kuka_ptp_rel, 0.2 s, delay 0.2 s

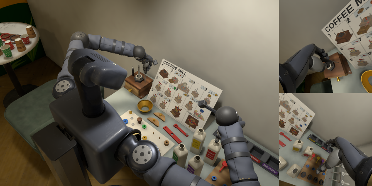R joints 105 85 -87 131 -104 77 -133, 441 -329 1140, 0 0 -100, 100 0 0, 96, tips 15 -12 123, 21 106 124, 4 106 125, -13 107 122, -28 104 102. L joints 105 47 -118 95 60 -63 67, 628 297 1016, -4 16 -99, -98 -19 1, 6, tips 15 -36 124, 24 -57 125, 6 -57 125, -10 -43 56, -22 -42 51. Torso joints 748. Base. Camera -221 -497 1939, 51 51 -70, 70 -71 -1

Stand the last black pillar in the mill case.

R: PTP_REL {A1 0.00, A2 0.07, A3 0.00, A4 0.04, A5 0.00, A6 -0.02, A7 -0.02}
L: PTP_REL {A1 -0.96, A2 -0.03, A3 -0.07, A4 -0.25, A5 -0.85, A6 0.60, A7 0.53}
L: GRIP(0.0)
